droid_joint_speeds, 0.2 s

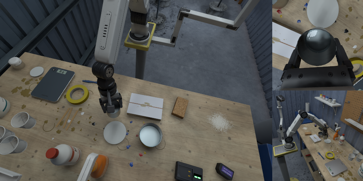R joints 2 30 102 18 33 127, 625 14 140, 30 16 -94, 60 -80 5, 63. Camera 808 158 663, -49 -11 -87, -26 96 2

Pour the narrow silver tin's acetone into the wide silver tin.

[-0.41, 0.16, -0.31, -0.81, 0.22, 0.49, 0.19]
